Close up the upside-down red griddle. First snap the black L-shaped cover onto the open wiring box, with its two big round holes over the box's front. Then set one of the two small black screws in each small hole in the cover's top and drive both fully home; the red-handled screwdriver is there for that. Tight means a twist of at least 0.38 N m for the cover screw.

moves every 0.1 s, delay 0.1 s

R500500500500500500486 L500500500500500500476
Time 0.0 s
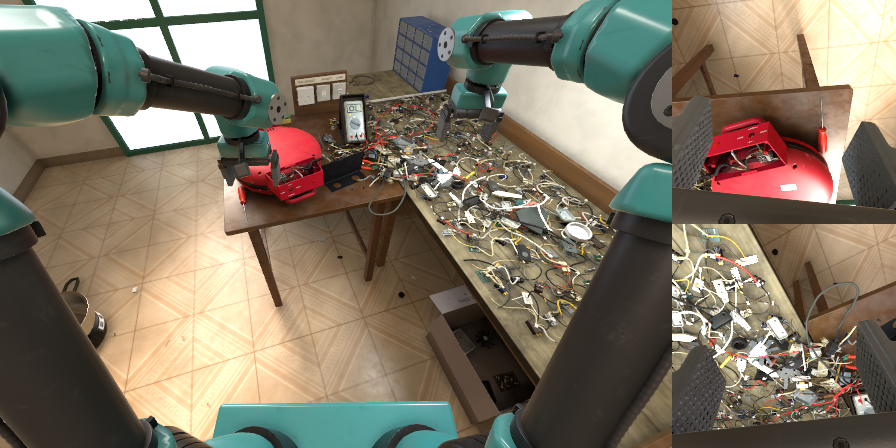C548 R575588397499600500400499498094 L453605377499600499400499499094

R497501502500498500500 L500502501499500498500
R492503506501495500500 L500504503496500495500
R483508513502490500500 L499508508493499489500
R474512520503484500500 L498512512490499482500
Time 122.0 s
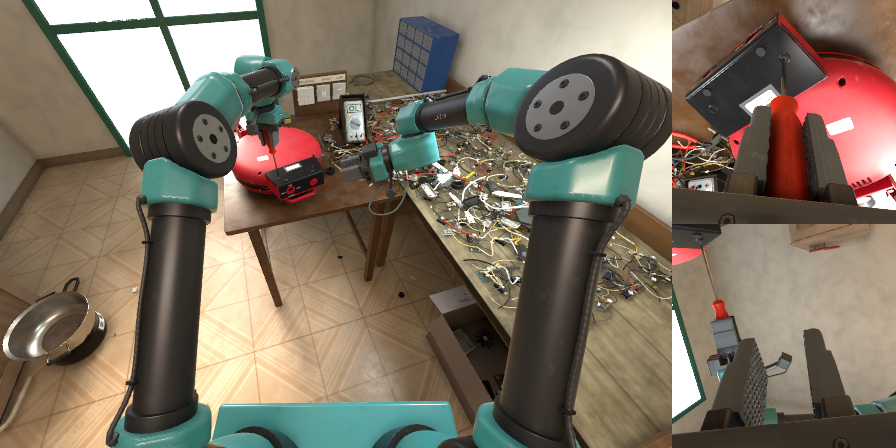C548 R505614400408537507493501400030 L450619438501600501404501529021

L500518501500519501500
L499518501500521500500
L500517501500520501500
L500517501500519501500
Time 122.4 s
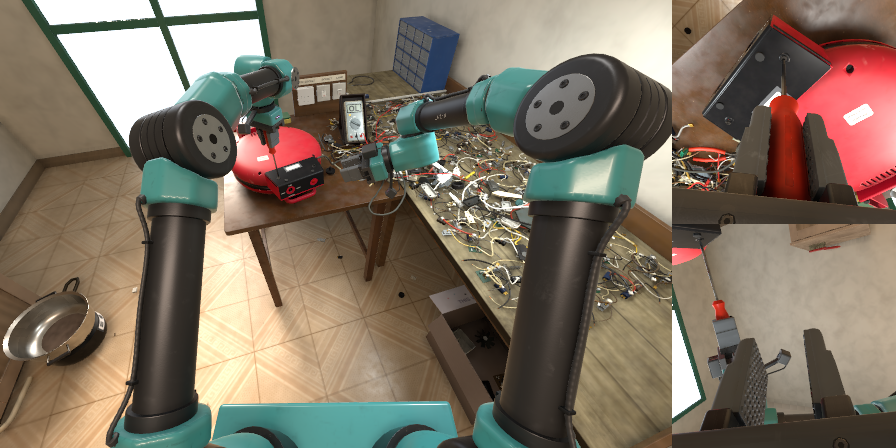C548 R505614400408537507493501400030 L450619438502600501415501552021

L500517501500515501500
L499517501500508500500
hold
hold
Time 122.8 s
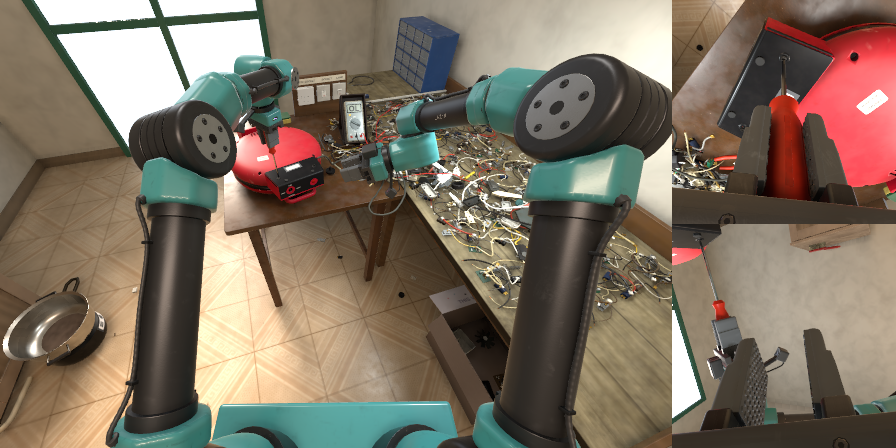C548 R505614400408537507493501400030 L450619438502600501424500565021

hold
L501518501500506501500
L500519501500515501500
L500519501500522501500
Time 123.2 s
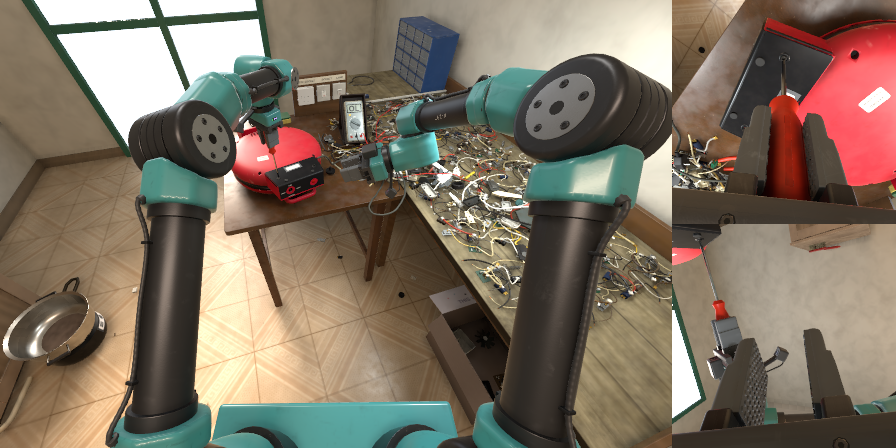C548 R505614400408537507493501400030 L450619438501600502427500569021

L500520501500525501500
L500520501500522501500
L500521503499516501500
L500521502499512501500
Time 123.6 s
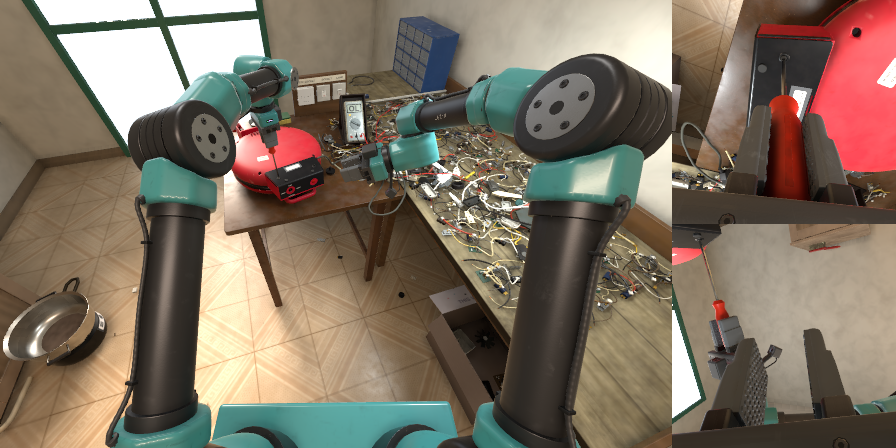C548 R505614400408537507493501400030 L450619438502600502451499587021

L500521501500510501500
L500500500500500500500
L500500501
hold
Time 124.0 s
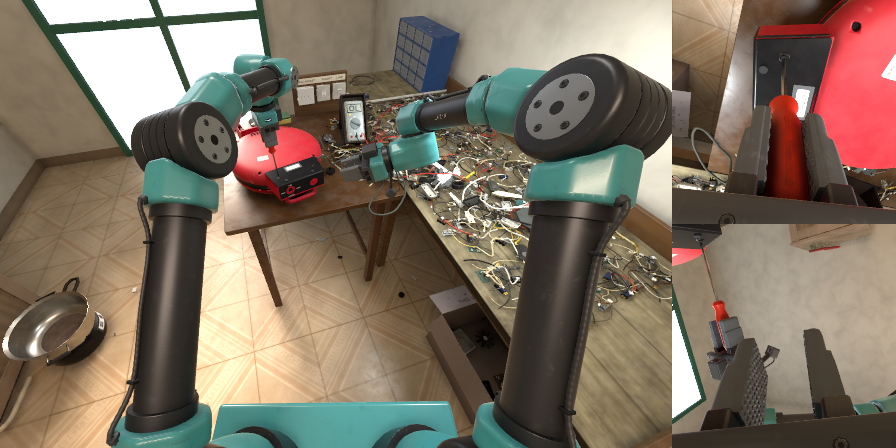C548 R505614400408537507493501400030 L450619438502600501455500589021

hold
hold
L500498500
L500493500500497500500
L503489498502483501500
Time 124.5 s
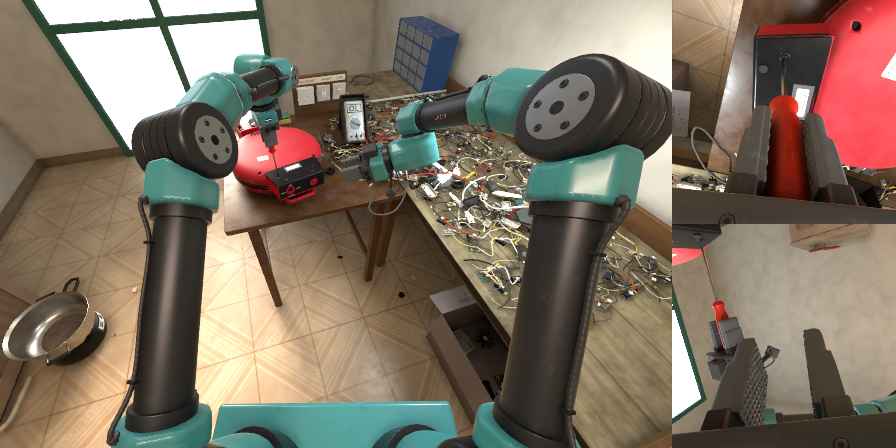C548 R505614400408537507493501400030 L450619438502600501455500589021

L507489497504468501500
L512492499504458499500
L515495504503453497500
L518496506503452496500
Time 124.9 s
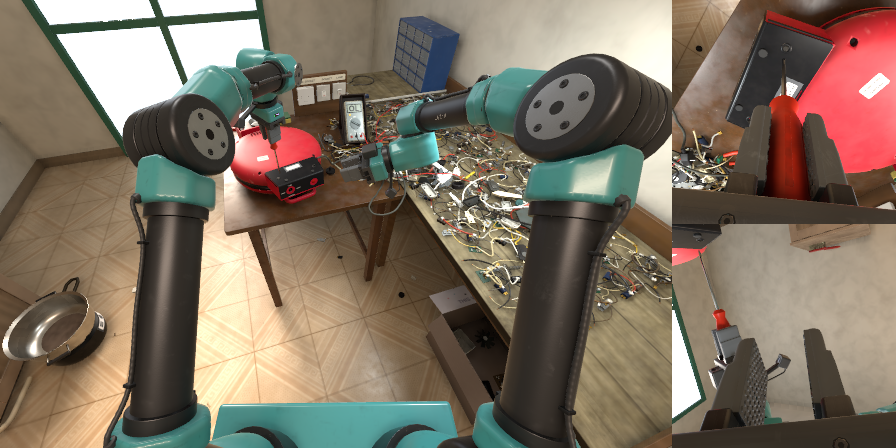C548 R505614400408537507493501400030 L453615437500600505422496563021

L521498508503451495500
L524499509503451494500
L525501511502451494500
L524501512502451493500
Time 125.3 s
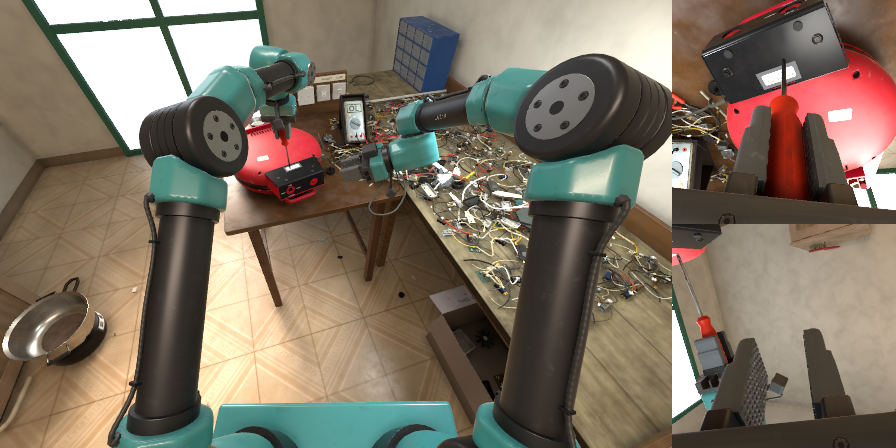C548 R505614400408537507493501400030 L462614441500599510400501494021

L525501513501450493500
L523500514500449492500
L522501513500448492500
L519500511500448493500
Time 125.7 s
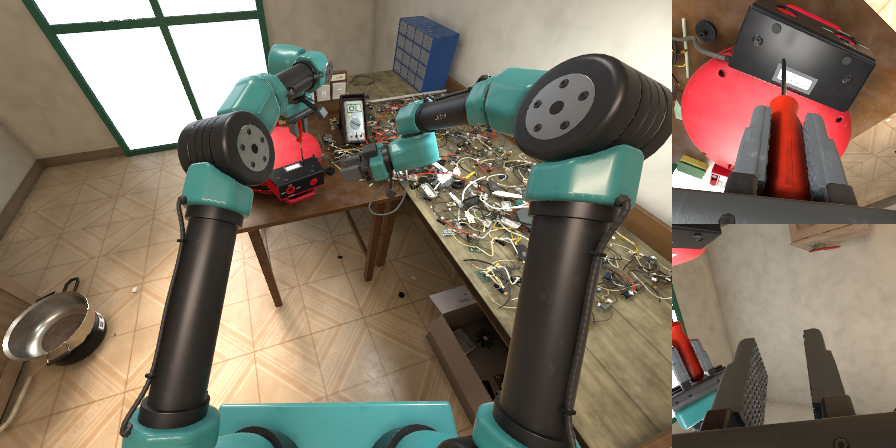C548 R505614400408537507493501400030 L473614446502599513432510427021

L516501509499447493500
L509502508498447492500
L505501507498448492500
L503502503499452493500
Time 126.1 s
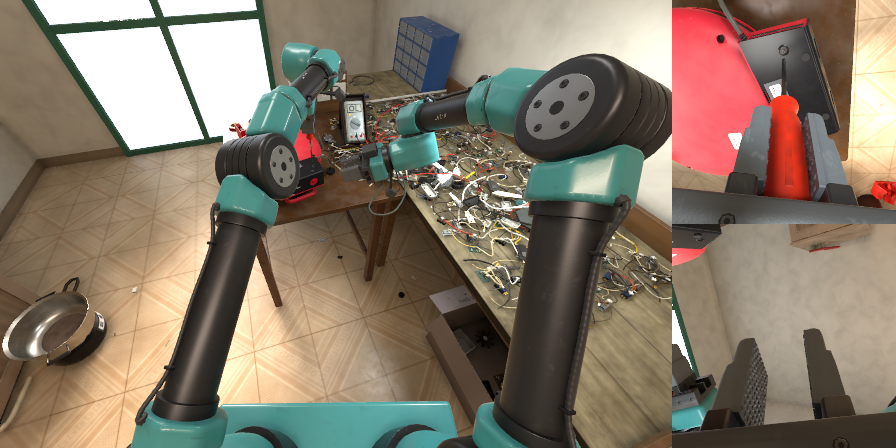C548 R505614400408537507493501400030 L479615451502599513506513401021

L501501502499463495500
L500498502499476497500
L502503501499488499500
hold
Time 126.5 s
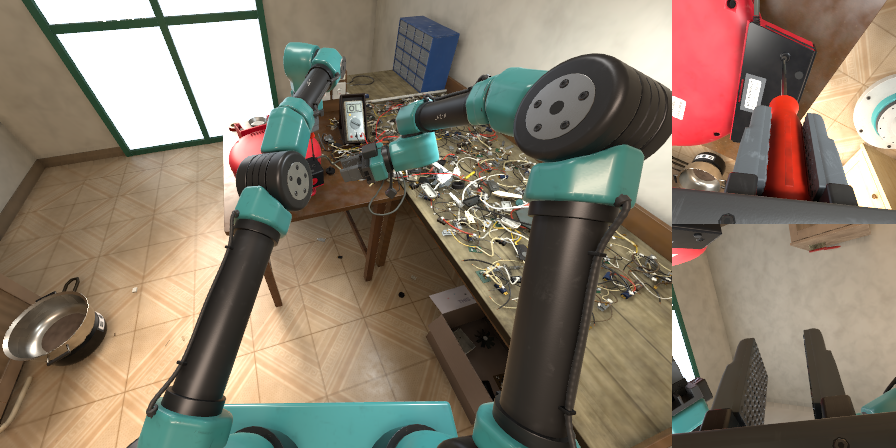C548 R505614400408537507493501400030 L480615452502599513559509420021

L500501499500499500500
hold
hold
hold
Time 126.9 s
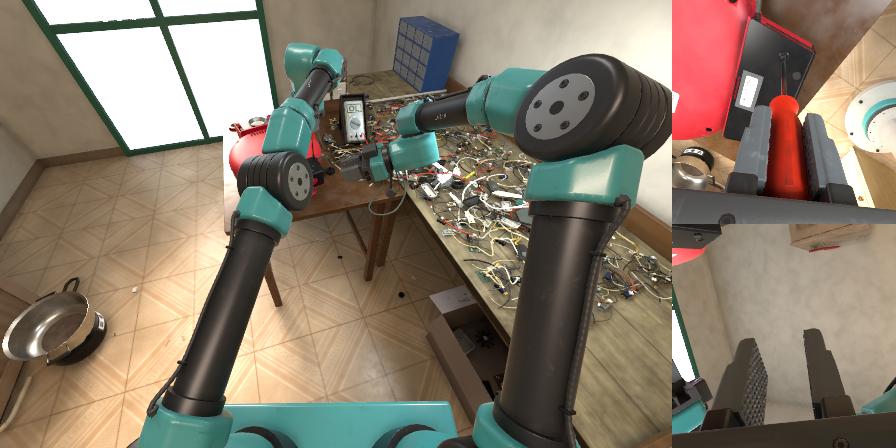C548 R505614400408537507493501400030 L480615452501599513563509423021

hold
L499501500500502500500
L499503501499504500500
L499504501499504500500
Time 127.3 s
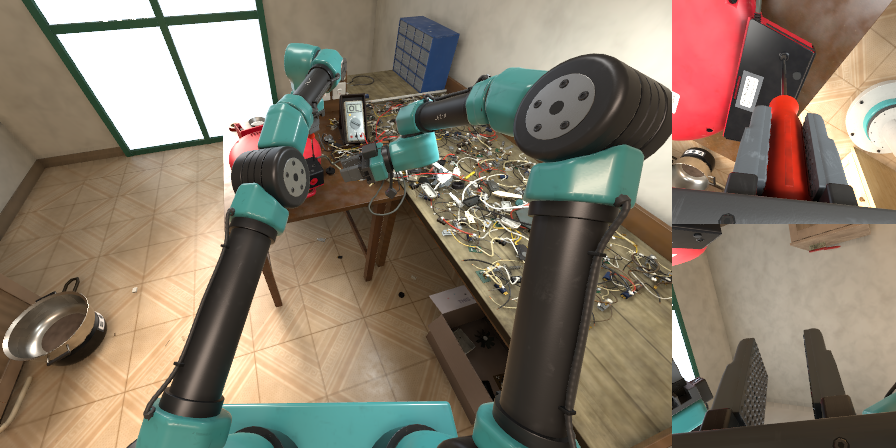C548 R505614400408537507493501400030 L480615452502599513562509422021

L500505501499504501500
hold
L500502499500501500500
hold
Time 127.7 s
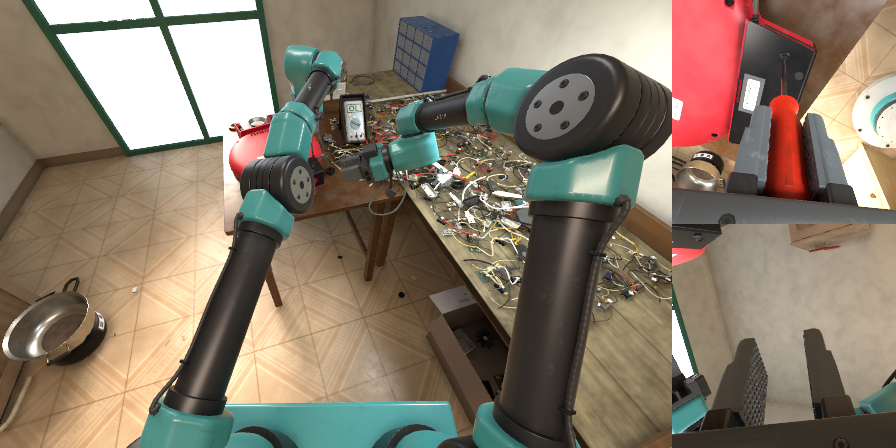C548 R505614400408537507493501400030 L480617452502599512557509419021

hold
hold
hold
L500500500
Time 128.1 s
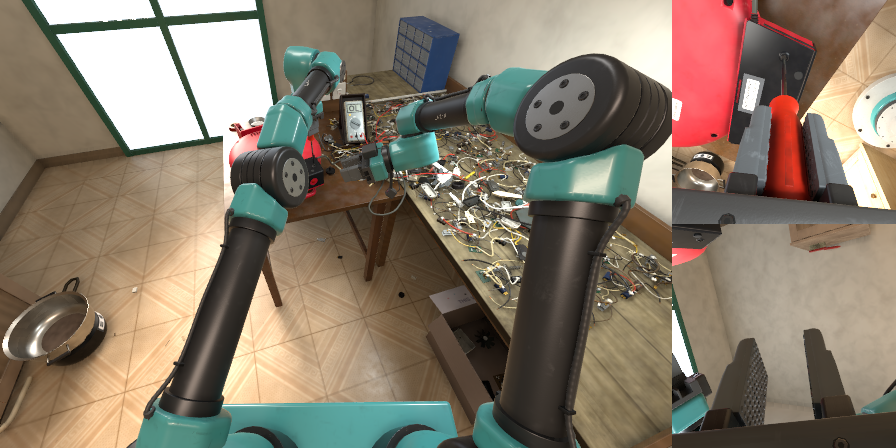C548 R505614400408537507493501400030 L480617452502599512557509419021

L500503501
L500505501
L500506501
L500507501
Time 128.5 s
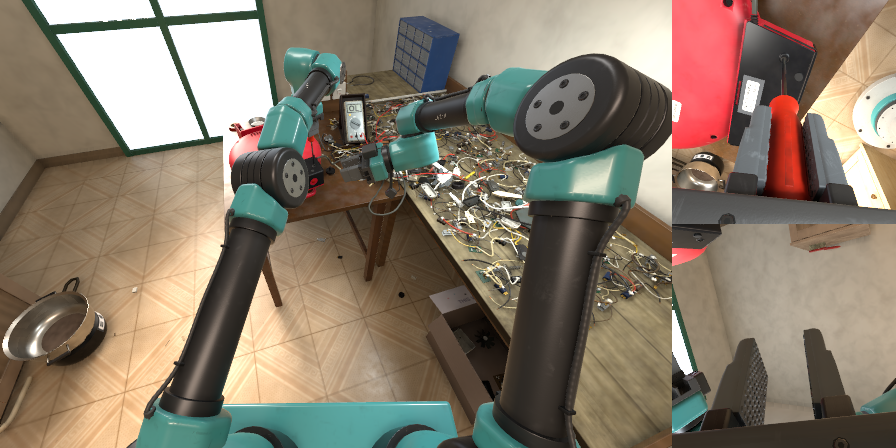C548 R505614400408537507493501400030 L480618452502599512557509418021

L500510501
L500512501500502500500
L500514502500515502500
L501516502500529504500
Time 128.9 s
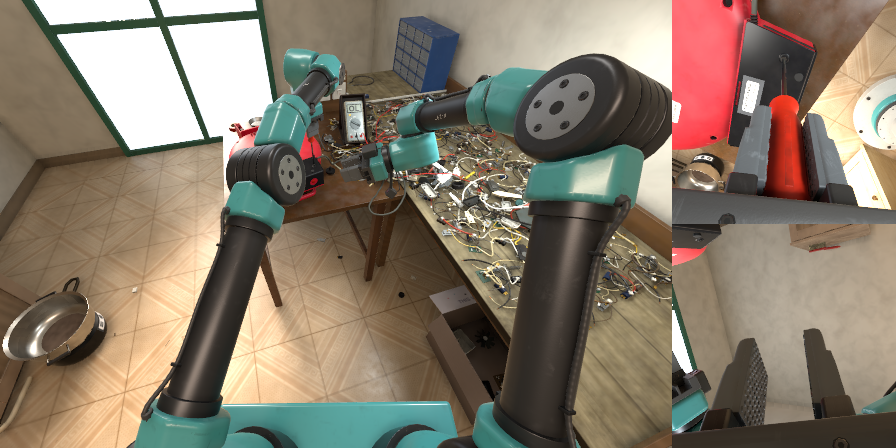C548 R505614400408537507493501400030 L480618452503599513556509418021

L501517503500535505500
L502517502500536506500
L502518501501537506500
L501518501501537505500
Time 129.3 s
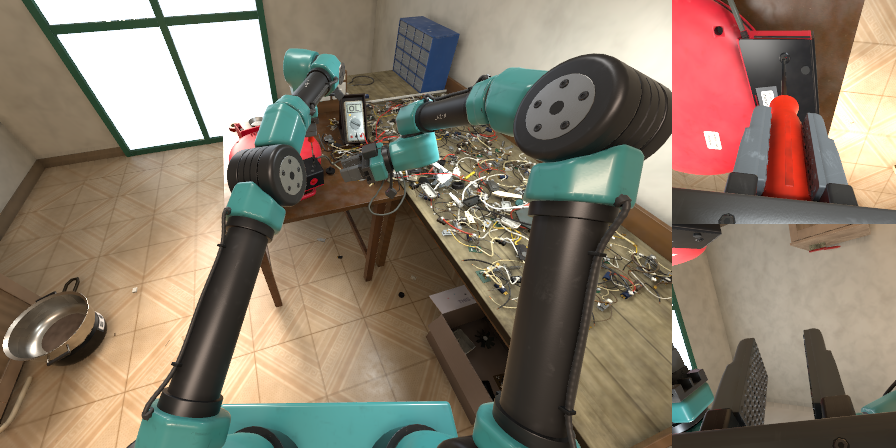C548 R505614400408537507493501400030 L480618452502599512512512401021

L499518502500536504500
L500518502500536505500
L502518502500536506500
L501518502500536506500
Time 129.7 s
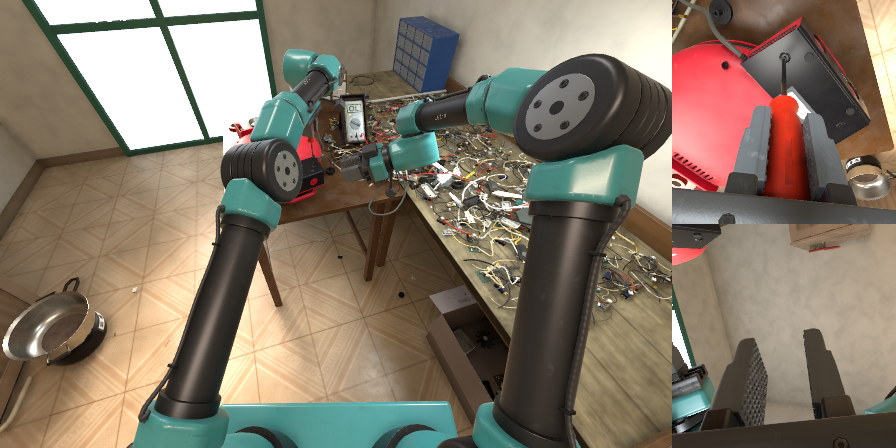C548 R505614400408537507493501400030 L480618451503599513458513410021

L500518502500537505500
L499518502500537504500
L500518502500536505500
L500518502500536505500
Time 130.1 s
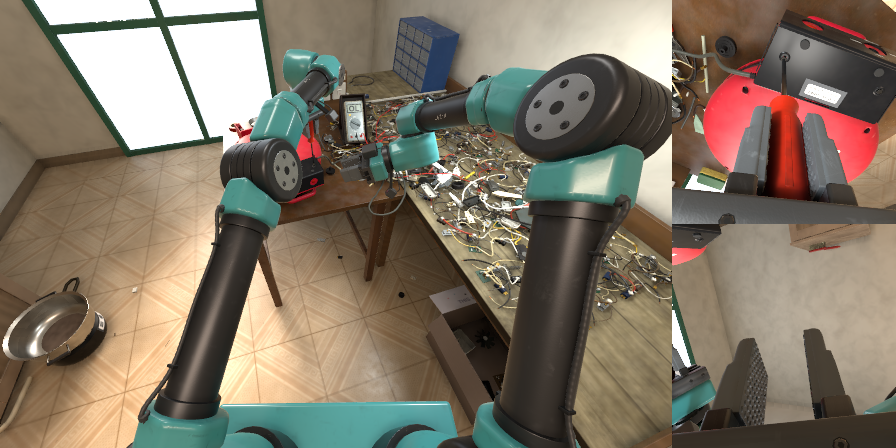C548 R505614400408537507493501400030 L480618451503599513417509445021

L499518501501536505500
L499518501501537505500
L500518502500537506500
L500518503500536506500
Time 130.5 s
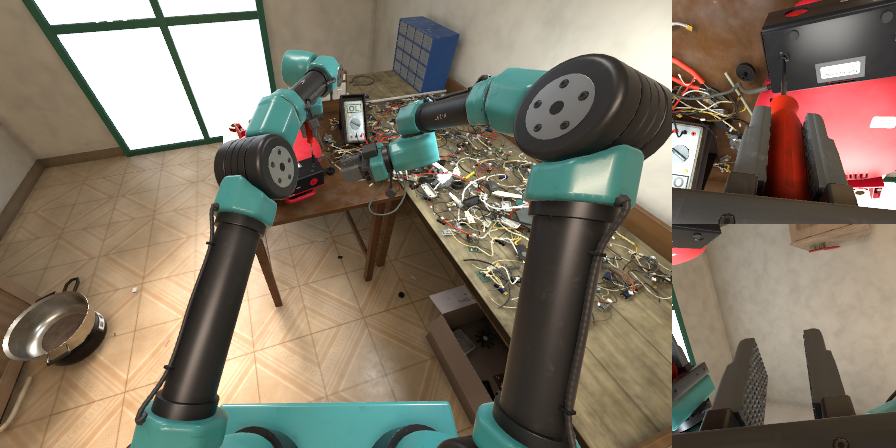C548 R505614400408537507493501400030 L479618451503599513400504495021

L501517503500536506500
L501517503500536506500
L501517503500536506500
L499517503500536505500
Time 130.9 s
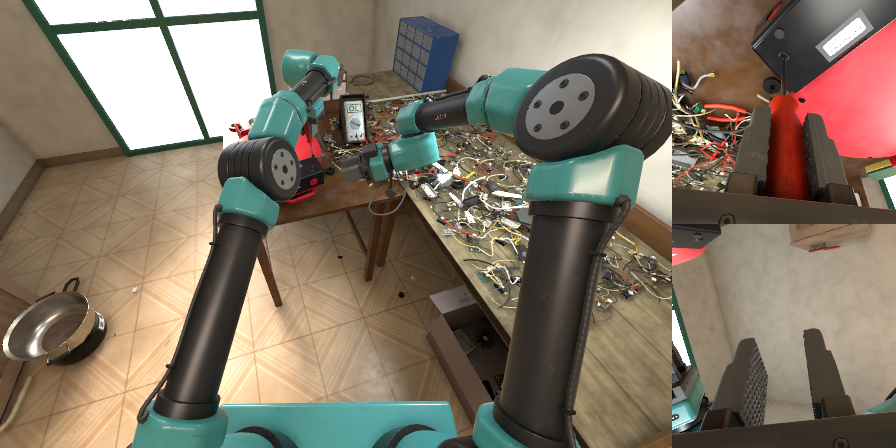C548 R505614400408537507493501400030 L479618451502599513412496548021

L499518502501536505500
L499518502501537505500
L500517503500536506500
L500518504500536506500
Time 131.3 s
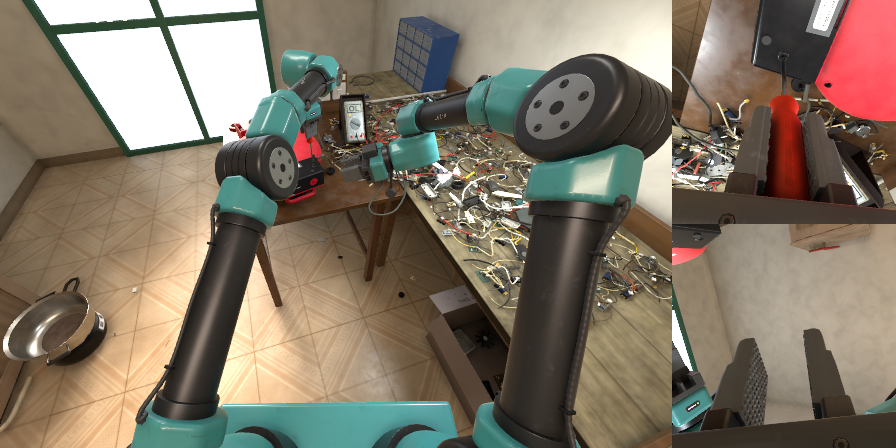C548 R505614400408537507493501400030 L479618451503599513450490586021

L501518504500536506500
L501517504500536506500
L500517503501537506500
L501517503501536506500
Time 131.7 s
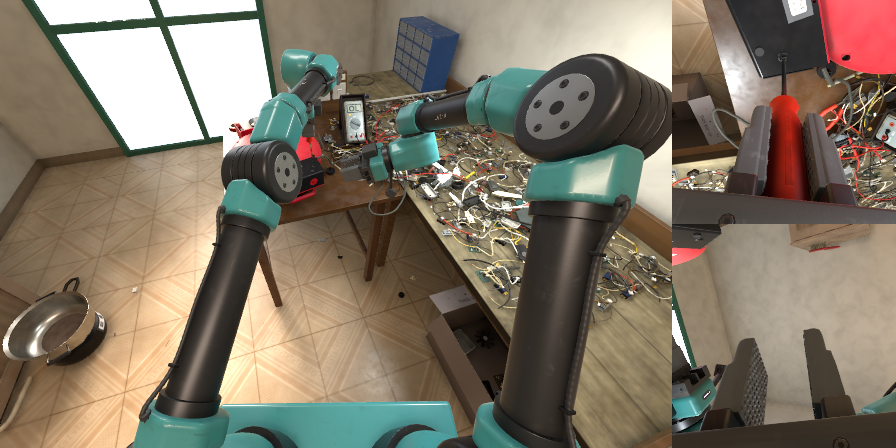C548 R505614400408537507493501400030 L479618452503599512502488599021

L501517503501536506500
L501517503501537506500
L500517504500536505500
L501518504500536506500
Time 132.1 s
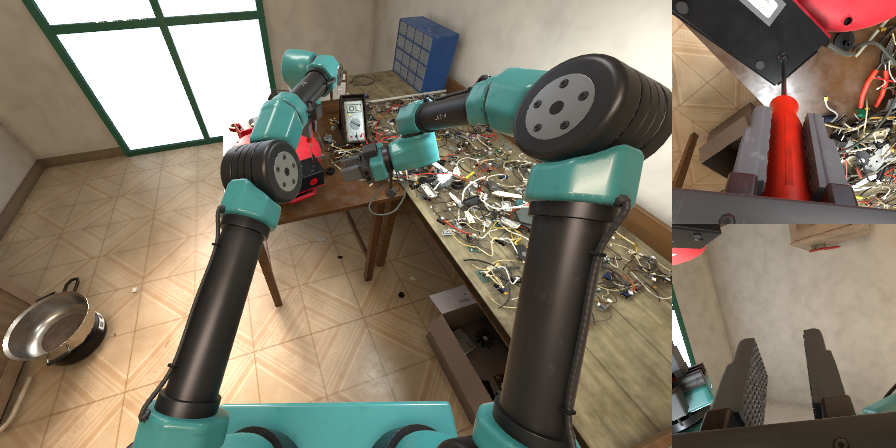C548 R505614400408537507493501400030 L479618452503599513554488583021

L501518503501536506500
L501517503501534505500
L501517504500521504500
hold
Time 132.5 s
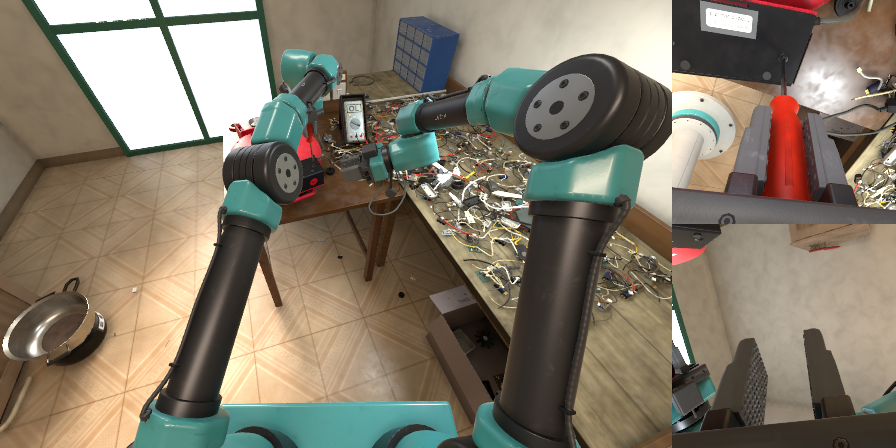C548 R505614400408537507493501400030 L479618452503599513589491545021

L501517503
L501517503500501501500
hold
hold
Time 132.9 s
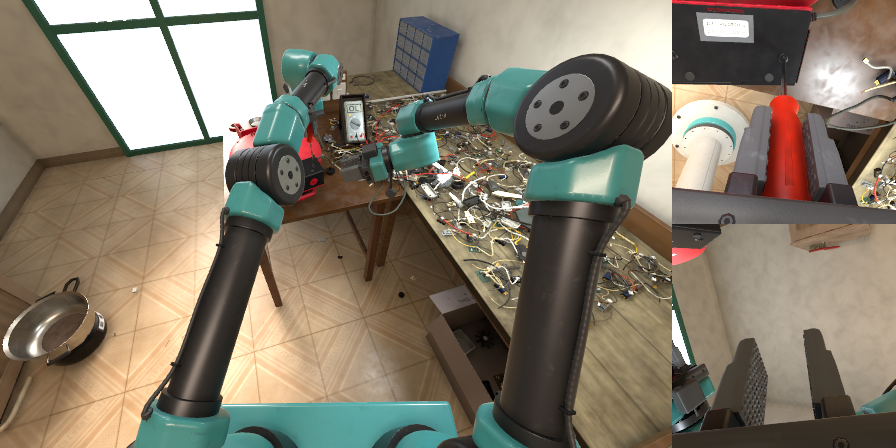C548 R505614400408537507493501400030 L479618452503599512592492539021

L500508502
L499500501499497500500
L499498500499479498500
L500498500499460496500
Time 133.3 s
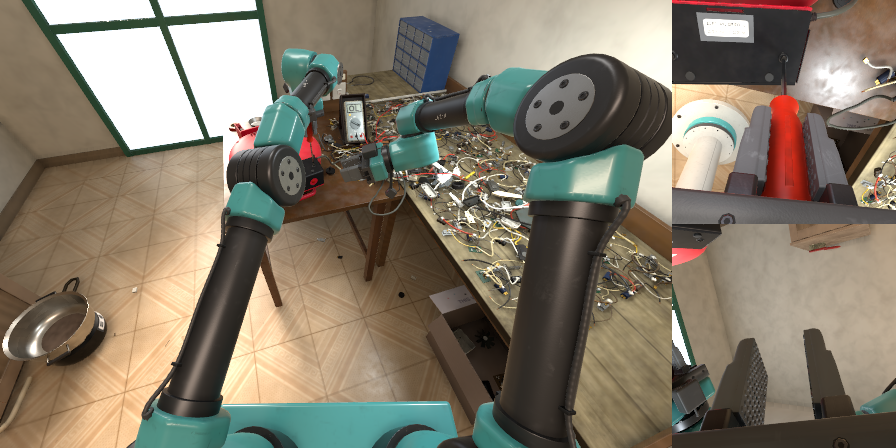C548 R505614400408537507493501400030 L479618452503599512591493540021

L500498499499452495500
L500500498499451494500
L499499498499450493500
L499500499498450493500
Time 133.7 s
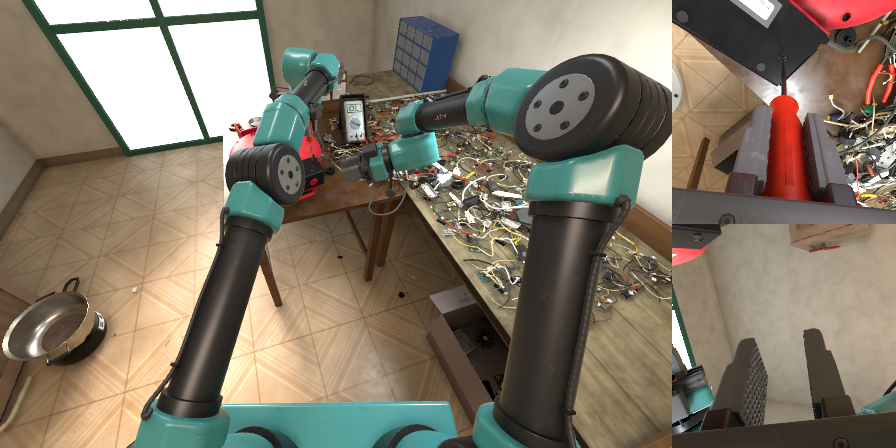C548 R505614400408537507493501400030 L479618452502599512546488588021

L501500499498450494500
L501500499498450494500
L500500498499450493500
L499500498499450493500
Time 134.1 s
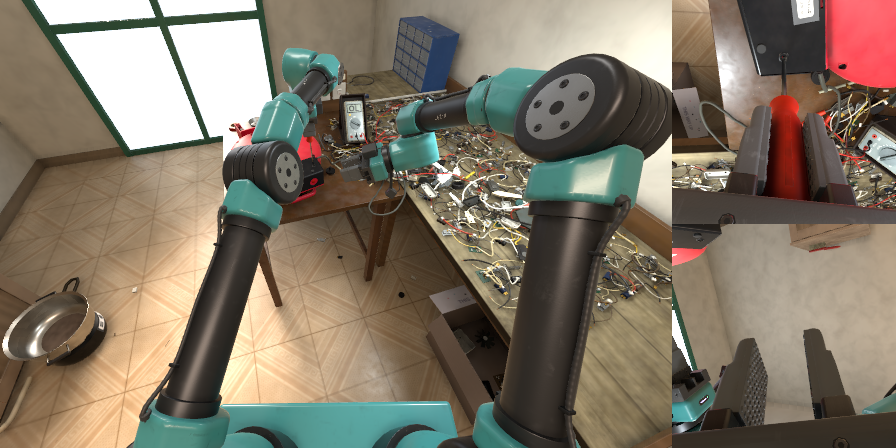C548 R505614400408537507493501400030 L479618451502599512472489595021

L501499499498450494500
L503500500498449494500
L502500499499449494500
L500500499499448493500
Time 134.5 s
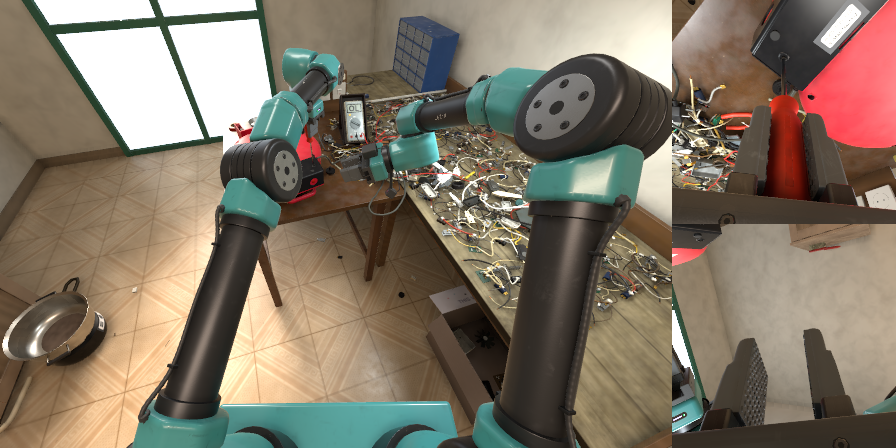C548 R505614400408537507493501400030 L479618451502599512413496549021

L501500500499448493500
L501499502498448493500
L501500501498448493500
L501501501498447493500
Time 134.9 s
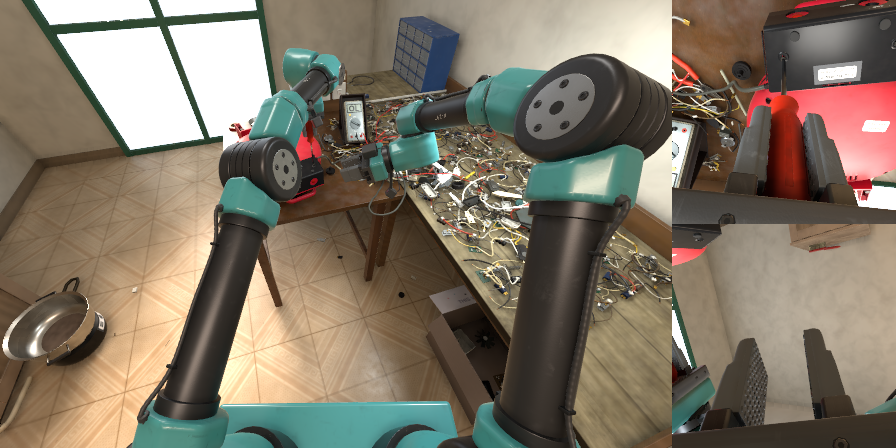C548 R505614400408537507493501400030 L480618451502599512404505473021

L502499500499448494500
L502501501499448494500
L500499501499447493500
L499500502498448493500
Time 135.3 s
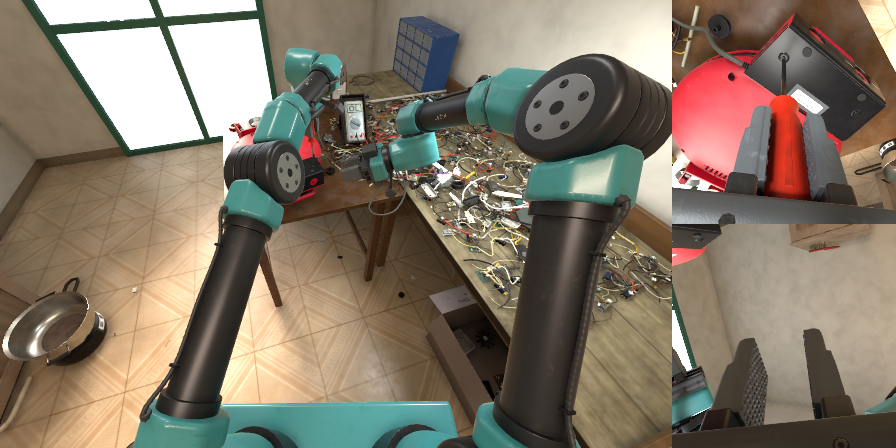C548 R505614400408537507493501400030 L480618451502599512454512412021

L500499501499447493500
L501501501499448494500
L499499501499448493500
L499504502498457494500
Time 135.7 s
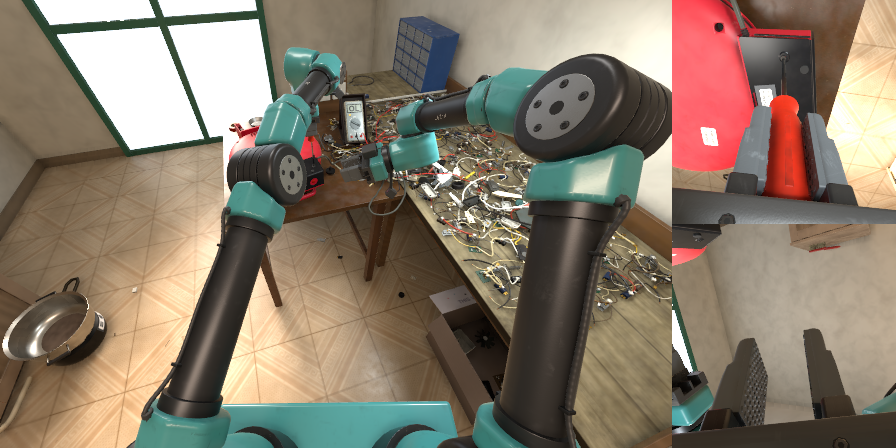C548 R505614400408537507493501400030 L480617452502599512532511406021

L499509502499476497500
L501515502
L501515502
hold
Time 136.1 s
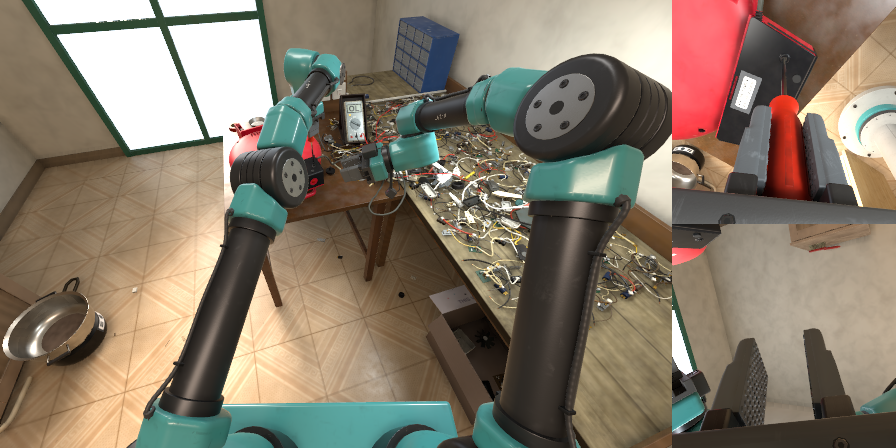C548 R505614400408537507493501400030 L480618452502599513567508426021

hold
L501516501500506501500
L501516502500520503500
L501517502500531504500
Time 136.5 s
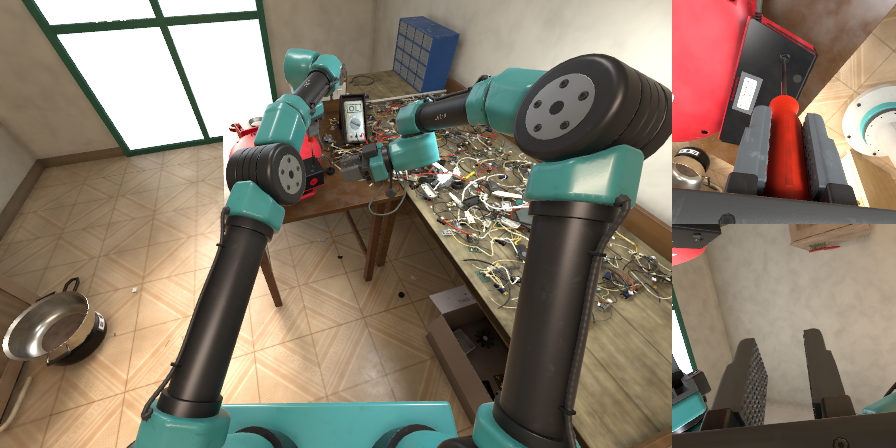C548 R505614400408537507493501400030 L480618452502599513562509422021

L501517502500536505500
L501517502500537505500
L501518501500537505500
L501518501500537505500
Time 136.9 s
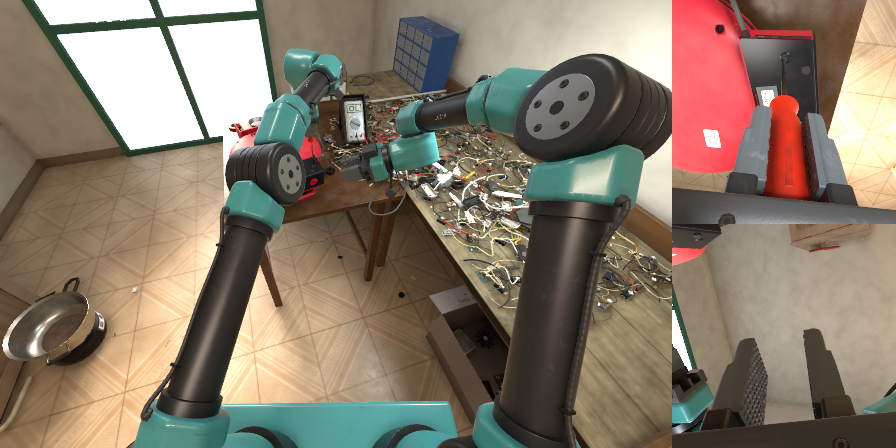C548 R505614400408537507493501400030 L480618452502599513513513402021

L501518501500537505500
L500518501500537505500
L500518501500537505500
L500518501500537505500
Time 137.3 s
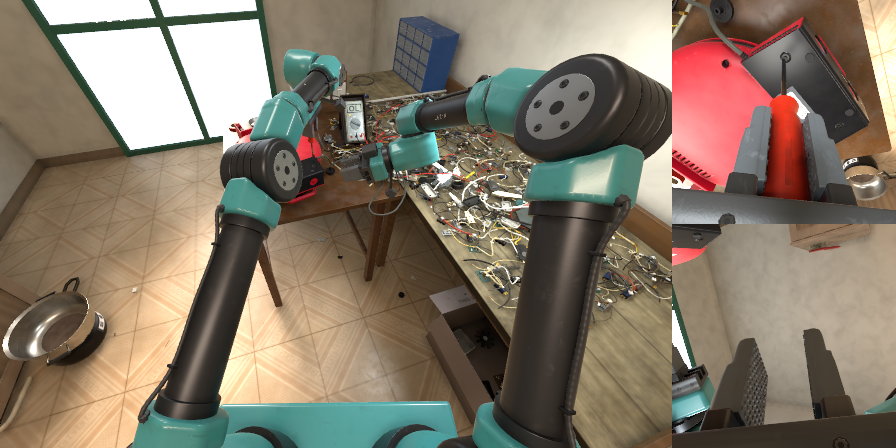C548 R505614400408537507493501400030 L480618452503599513460513409021

L501518501500537506500
L501518501500537506500
L500517501500537506500
L499517502499537505500
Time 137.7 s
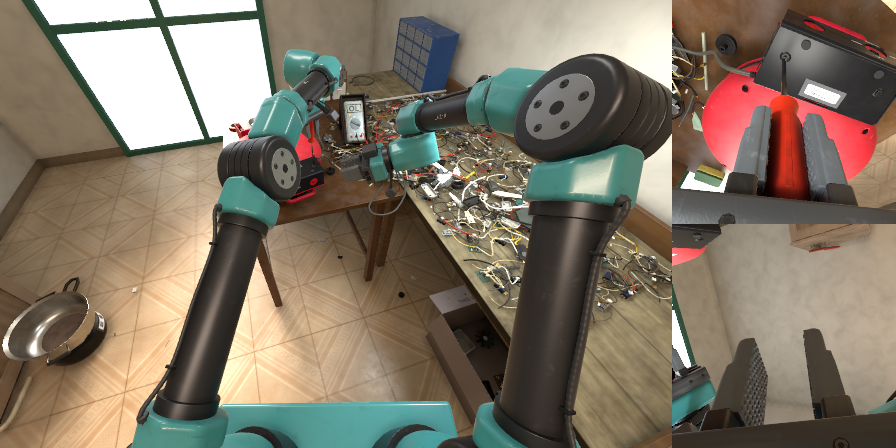C548 R505614400408537507493501400030 L480618451502599513419509443021

L499517503499537505500
L500518502500537506500
L500518501501537506500
L500516501500538505500
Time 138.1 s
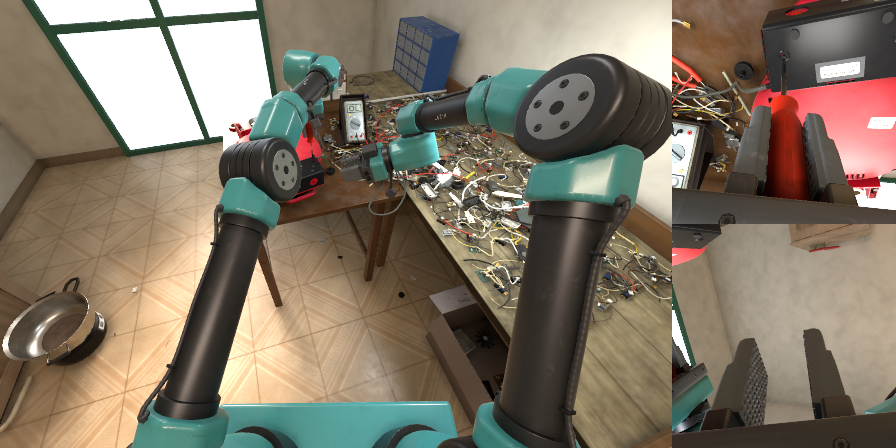C548 R505614400408537507493501400030 L479619451502599513400503493021

L499517502499537505500
L499517501500537505500
L500518501500537506500
L500517501500537506500
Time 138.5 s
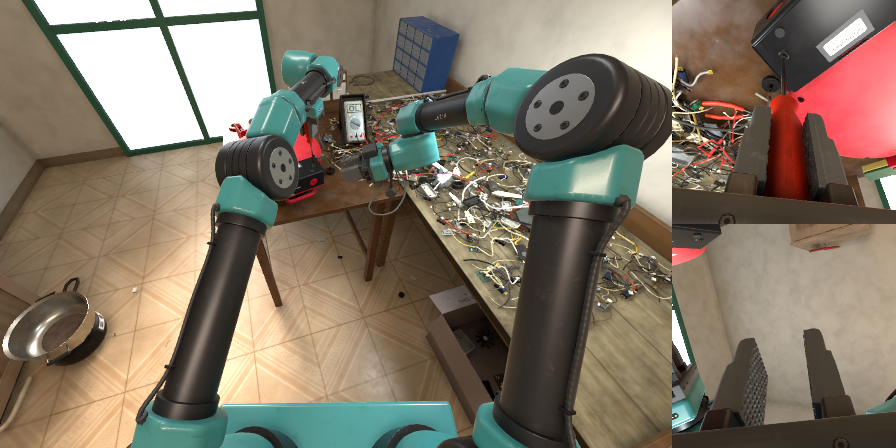C548 R505614400408537507493501400030 L479619451503599514411497546021

L499517502500538506500
L500517503499537506500
L499518502500537506500
L500517502500537507500
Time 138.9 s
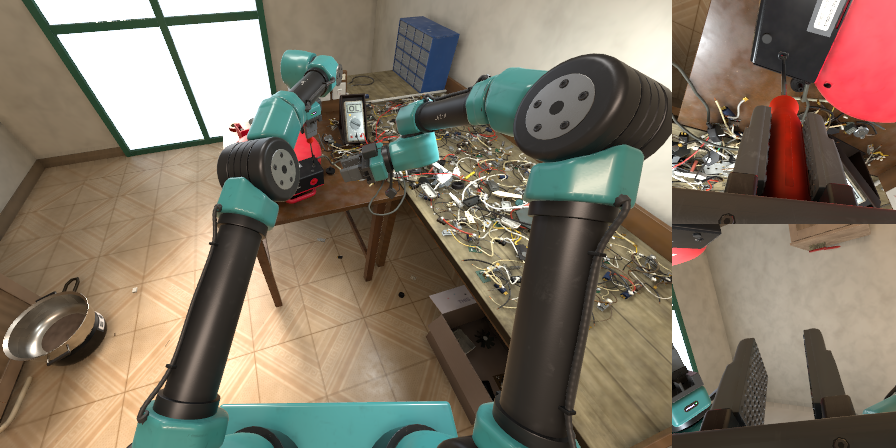C548 R505614400408537507493501400030 L479619452503599513448491585021

L499517503500537506500
L500517503500537507500
L501517503500537507500
L500518503501537507500
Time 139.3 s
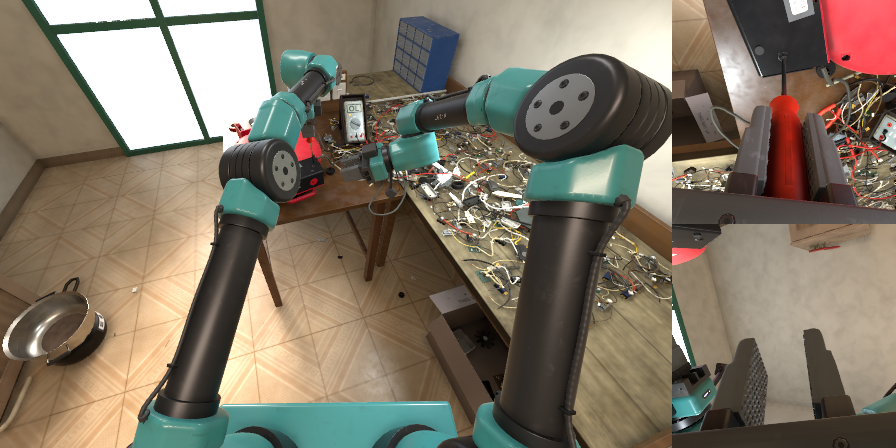C548 R505614400408537507493501400030 L479619452504599512500488599021

L499517503501537506500
L499517503501537506500
L500517503501537507500
L501517504501537507500
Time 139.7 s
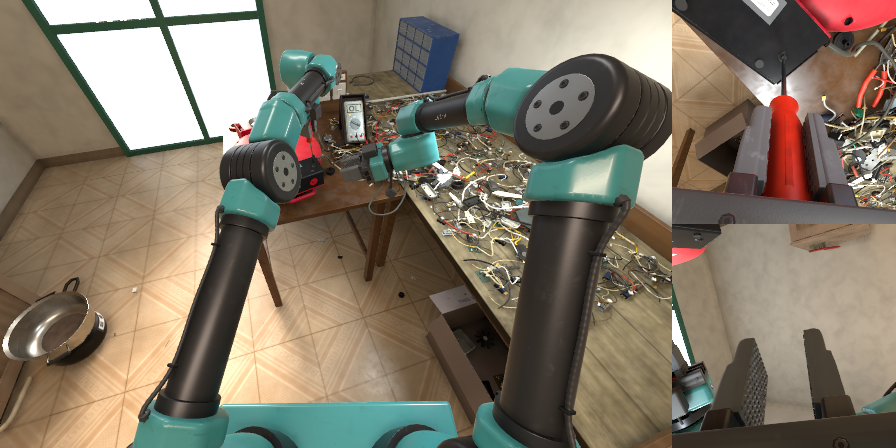C548 R505614400408537507493501400030 L479619452504599513552487585021

L501517504501537507500
L501517504501531506500
L500517504500518504500
L501517504500506503500
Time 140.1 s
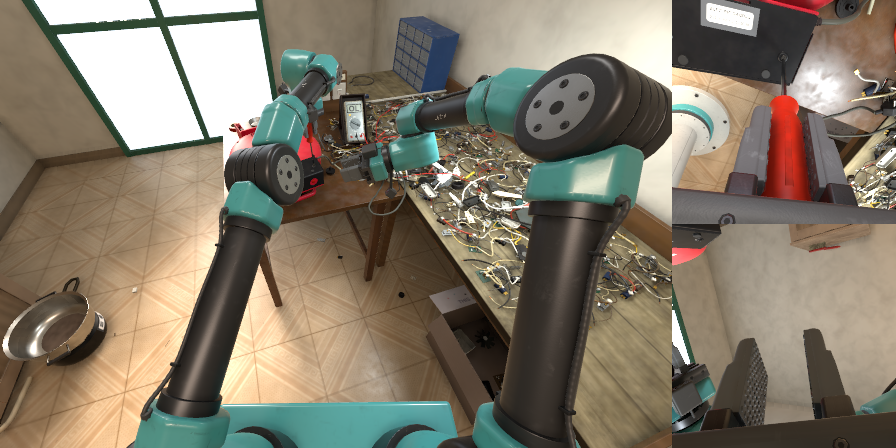C548 R505614400408537507493501400030 L479619452504599512585490552021

hold
hold
L500507502
L499499501500497501500
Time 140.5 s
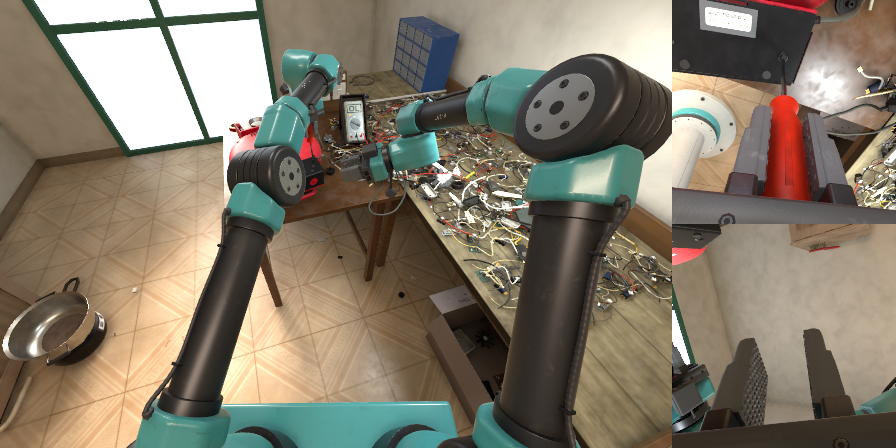C548 R505614400408537507493501400030 L479619452503599512586491550021

L500498500500479499500
L500498500499460496500
L499498498499452494500
L498500498499450493500
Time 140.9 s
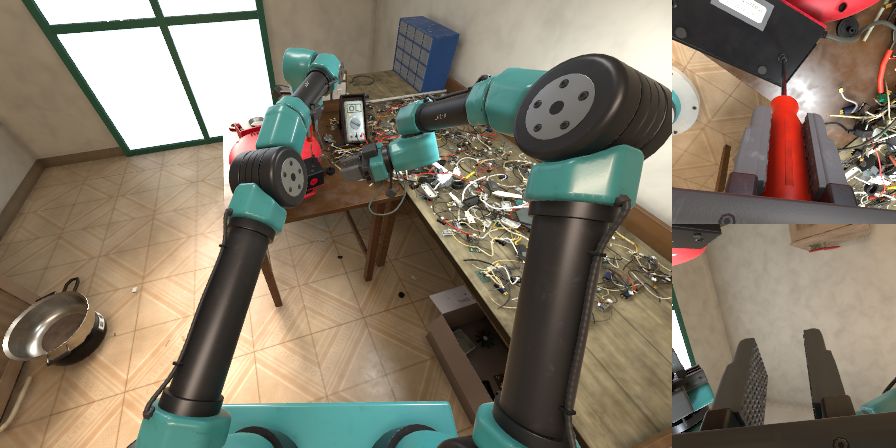C548 R505614400408537507493501400030 L479618452502599512559489580021

L498498498499449493500
L500501499498448493500
L502499499498449494500
L502500499498450494500
